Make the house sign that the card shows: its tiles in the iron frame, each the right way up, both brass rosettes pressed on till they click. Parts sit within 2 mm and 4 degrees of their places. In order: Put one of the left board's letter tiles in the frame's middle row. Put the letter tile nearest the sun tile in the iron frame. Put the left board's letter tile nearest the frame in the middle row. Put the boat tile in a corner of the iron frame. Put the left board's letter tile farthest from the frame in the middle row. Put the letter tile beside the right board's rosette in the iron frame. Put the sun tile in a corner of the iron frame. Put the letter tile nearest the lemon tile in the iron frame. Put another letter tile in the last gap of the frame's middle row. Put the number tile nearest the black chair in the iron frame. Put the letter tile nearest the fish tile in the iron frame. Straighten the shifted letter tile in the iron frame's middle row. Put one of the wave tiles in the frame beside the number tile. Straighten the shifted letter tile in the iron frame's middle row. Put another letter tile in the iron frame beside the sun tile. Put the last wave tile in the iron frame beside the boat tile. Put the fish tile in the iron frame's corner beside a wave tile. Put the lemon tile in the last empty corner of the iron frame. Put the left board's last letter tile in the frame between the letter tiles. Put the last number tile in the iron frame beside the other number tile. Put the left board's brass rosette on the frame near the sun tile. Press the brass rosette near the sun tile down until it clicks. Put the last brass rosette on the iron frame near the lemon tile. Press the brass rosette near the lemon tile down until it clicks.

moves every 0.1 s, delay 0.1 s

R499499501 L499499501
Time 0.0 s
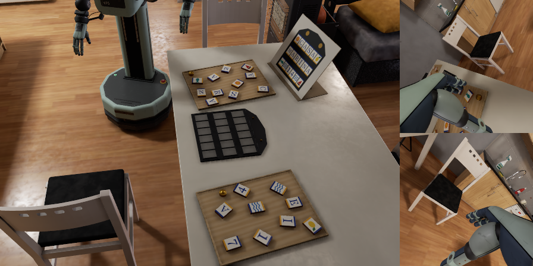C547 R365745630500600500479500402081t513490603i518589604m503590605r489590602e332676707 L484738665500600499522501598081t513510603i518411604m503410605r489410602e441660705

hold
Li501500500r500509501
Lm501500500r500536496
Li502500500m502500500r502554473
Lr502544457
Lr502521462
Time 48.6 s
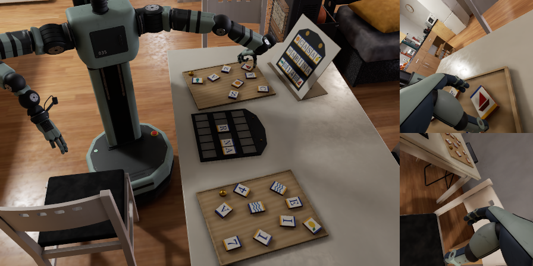C547 R369757483500600500568500426066t513500605i520579605m505579605r492534556e295686532 L567780644500600500582500443066t512500604i520422606m506421605r492466555e527704611

L499511503t500498500m500502500
L499508501t500497500m500501500
L499504501t500492501i500502500m499503500r500500499
L499501500t500497500r500500501
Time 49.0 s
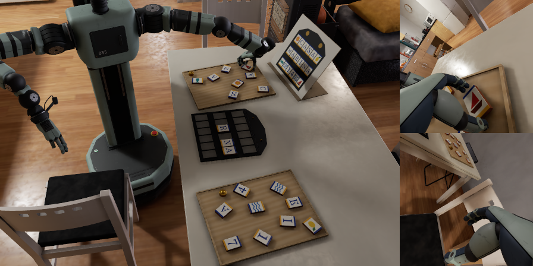C547 R369757483500600500568500426066t513500605i520579605m505579605r492534556e295686532 L567785646500600500582500443064t513499604i520422606m506422605r492466555e527707612

Lt500495500i500505500m500505500r500500501
Li500507500m500505500r500500501
Lt500496500i500504500m500505500
Lt500501500i500504500m500501500
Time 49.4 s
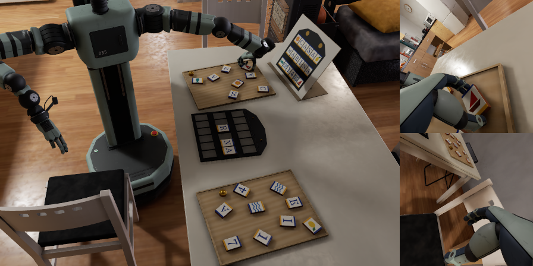C547 R369757483500600500568500426066t513500605i520579605m505579605r492534556e295686532 L568785645500600500582500443054t513494604i520427606m505427605r492466556e527707612

Lt500495500i500501500m500502500r500500499
Lt501489500i500503500m500504500r500500497
L499498500t501483499i500505500m500506499
L499493500t501485499m500507499
L499488500500501500500i500507500m500508499r500500498
L497485496499503500500r500500498
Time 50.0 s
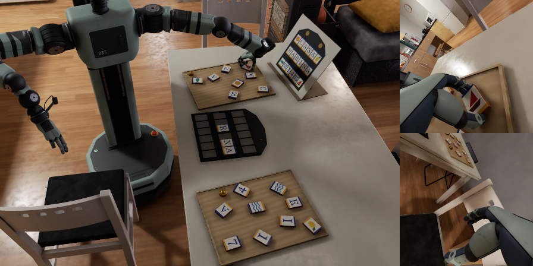C547 R369757483500600500568500426066t513500605i520579605m505579605r492534556e295686532 L568784646500600500582500443051t513492605i520428606m505428605r492466553e527706612

L495486490499505500500r500500498
L491488479500509501500r500500498
L487490468500514501500
L482493456500520501500r500500498
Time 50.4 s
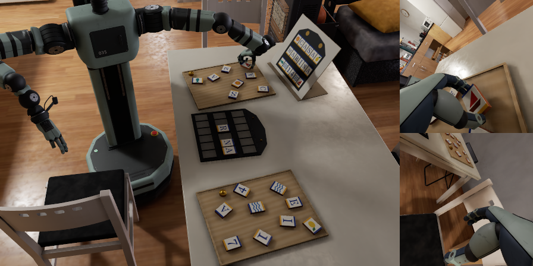C547 R369757483500600500568500426066t513500605i520579605m505579605r492534556e295686532 L566779641500600500577500437051t513492605i520428606m505428605r492466551e527699609

L479497448500525502500
L478498443501528502500
L478498443501527501500r500499498
L478499441500527501500
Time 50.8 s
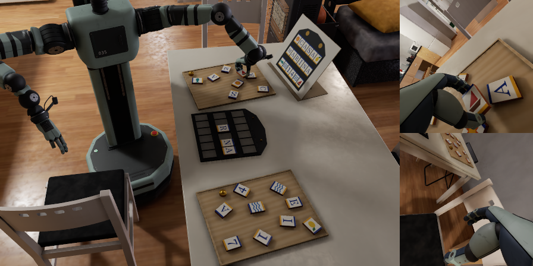C547 R369757483500600500568500426066t513500605i520579605m505579605r492534556e295686532 L558777620498600500552501414051t513492605i520428606m505428605r492466549e525686603

L479499443500527501500
L479499442500527501500
L479499443501526501500r500499499
L479499443501526501500
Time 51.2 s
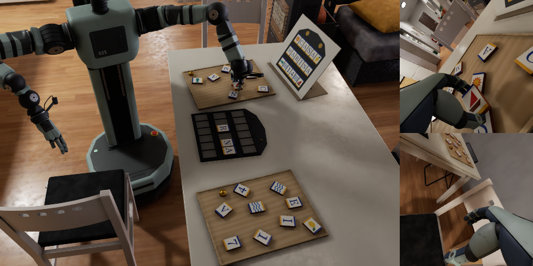C547 R369757483500600500568500426066t513500605i520579605m505579605r492534556e295686532 L549777595497600502513502401051t513492605i520428606m505428605r492465547e520679590

L479499442501527502500
L479499442500527501500
L479499442500527501500
L479499443501527501500
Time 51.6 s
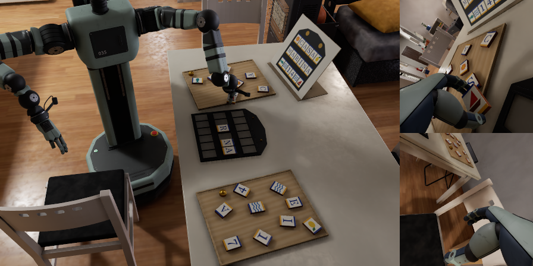C547 R369757483500600500568500426066t513500605i520579605m505579605r492534556e295686532 L540777570497600505474504403051t513492605i520428606m505428605r492464546e510678572

L480499443501527500500
L480499442501527500500
L479499443501527500500
L479499442500527500500
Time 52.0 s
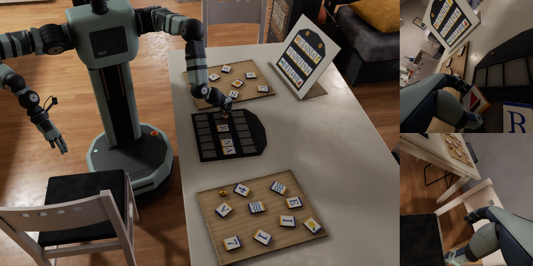C547 R369757483500600500568500426066t513500605i520579605m505579605r492534556e295686532 L531777545498600508439505421051t513492605i520428606m505428605r492464546e495679557

L480499443500527500500
L480499443501527500500
L480500443501527500500
L481501448501524500500
